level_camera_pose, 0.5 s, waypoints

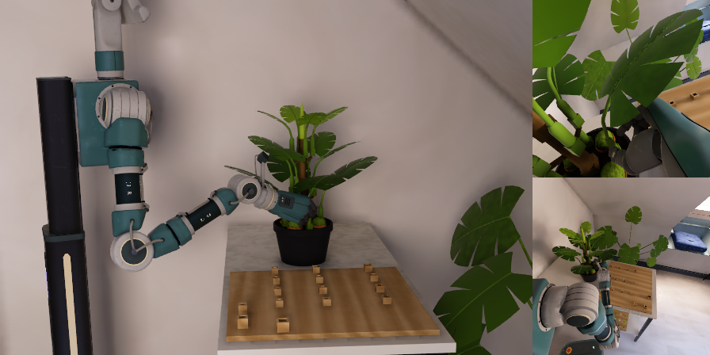R 99 438 1785, 33 55 77, 92 1 -40, 9, tips 16 31 124, 15 65 126, 6 45 64, -10 43 56, -22 41 51. Base. Camera 594, 0 19 98, 100 2 0
R525610696533555577592501460009t500500500i500500500m500500500r500500500l500500500 B500500500

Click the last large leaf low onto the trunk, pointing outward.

R516607683532553579593501462024t499488500i500510500m500498508r500497509l501498508
